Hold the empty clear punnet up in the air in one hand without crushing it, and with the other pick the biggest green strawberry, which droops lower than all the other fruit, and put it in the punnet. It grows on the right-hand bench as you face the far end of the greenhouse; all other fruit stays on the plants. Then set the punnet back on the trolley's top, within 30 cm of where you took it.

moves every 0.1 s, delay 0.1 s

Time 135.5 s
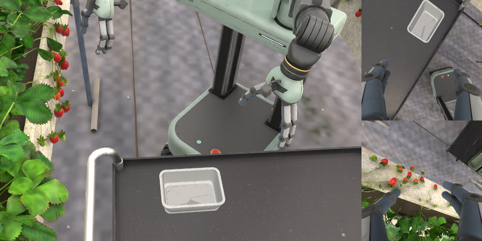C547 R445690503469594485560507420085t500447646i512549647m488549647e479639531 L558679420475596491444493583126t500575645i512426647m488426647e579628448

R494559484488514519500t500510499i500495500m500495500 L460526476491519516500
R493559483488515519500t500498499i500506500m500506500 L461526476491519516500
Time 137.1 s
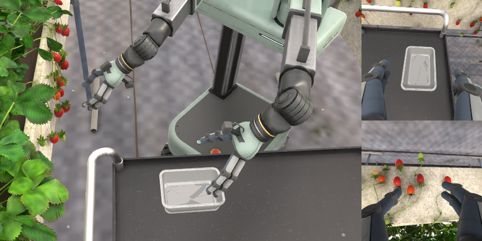C547 R439731490426564481525500403081t500450646i512549647m488549647e495687524 L528698402436577493489500599126t500575645i512426647m488426647e574654430

L500498501
R500498501
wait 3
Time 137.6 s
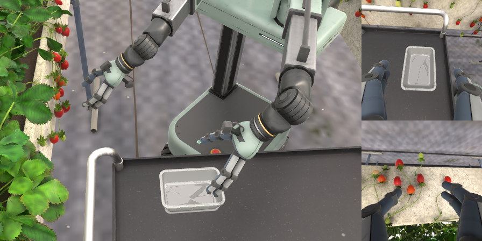C547 R439731490426564481525500403081t500450646i512549647m488549647e495687524 L528698402436577493489500599126t500575645i512426647m488426647e574653430

hold
R499502500 L500502500
R499509500e500510499 L500509500e500510500
R500519500e500520499 L500518500e500519500
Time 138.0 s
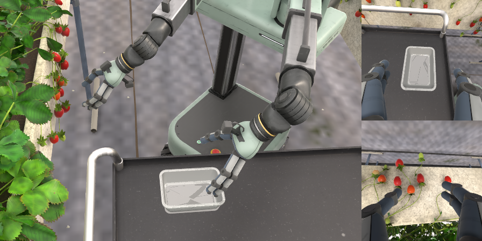C547 R439731490426564481525500403081t500450646i512549647m488549647e495687524 L528698402436577493489500599126t500575645i512426647m488426647e574653430

R500526501e500527499 L500525500e500526500
R500526501e501527500 L500526501e500527500
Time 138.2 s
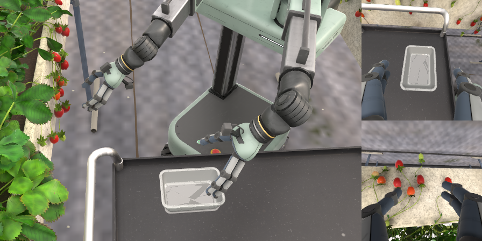C547 R439732490426564481525500403081t500450646i512549647m488549647e495689524 L528699402436577493489500599126t500575645i512426647m488426647e574656430

R500520501e501521499 L500520501e499521500
hold
